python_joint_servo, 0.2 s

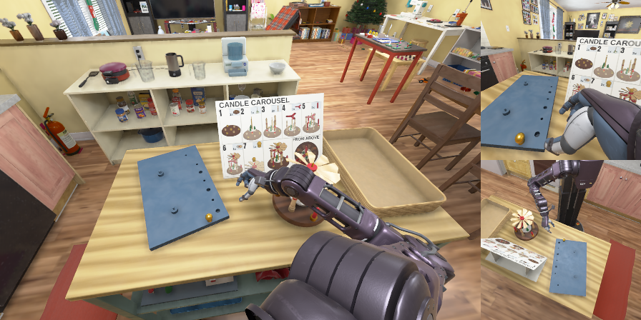R joints -33 44 29 132 48 -55 60, 376 -310 155, 33 52 -79, 84 -54 -1, 30, tips 13 10 105, 13 68 105, 5 36 62, -8 34 56, -18 33 50. Torso joints 775. Base. Head -43 44. Camera 109 -60 640, 52 -49 -70, -69 -73 0
arm.servo_j([-0.568, 0.775, 0.512, 2.305, 0.842, -0.966, 1.045])
arm.gripper.move(0.030)
arm.move_thumb(0.013, 0.010, 0.105)
arm.move_index(0.013, 0.068, 0.105)
arm.move_middle(0.005, 0.036, 0.062)
arm.move_ring(-0.008, 0.034, 0.056)
arm.move_little(-0.018, 0.033, 0.050)
torso.move(0.775)
base.move(0.000, 0.000, 0.000)
head.move(-0.756, 0.769)

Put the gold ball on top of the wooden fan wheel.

arm.servo_j([-0.449, 0.671, 0.293, 2.254, 0.641, -0.935, 1.070])
arm.move_middle(0.005, 0.036, 0.063)
